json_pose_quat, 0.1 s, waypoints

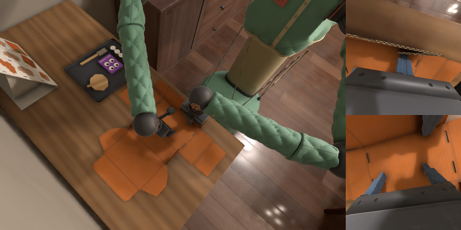R 778 -77 18, -52 1 -86, 2 100 0, 100. L 691 -1 27, 0 0 -100, 0 100 0, 0. Base. Camera 1078 120 866, -38 -21 -90, -67 74 11
{"right": {"position": [0.778, -0.077, 0.018], "rotation": [0.268, -0.010, -0.963, -0.003], "gripper": 0.100}, "left": {"position": [0.691, -0.001, 0.027], "rotation": [0.001, -0.001, -1.000, -0.001], "gripper": 0.000}, "base": [0.000, 0.000, 0.000]}

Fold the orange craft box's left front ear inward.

{"right": {"position": [0.775, -0.077, 0.010], "rotation": [0.265, -0.009, -0.964, -0.002]}, "left": {"position": [0.691, 0.000, 0.028], "rotation": [-0.003, -0.005, -1.000, -0.001], "gripper": 0.010}}
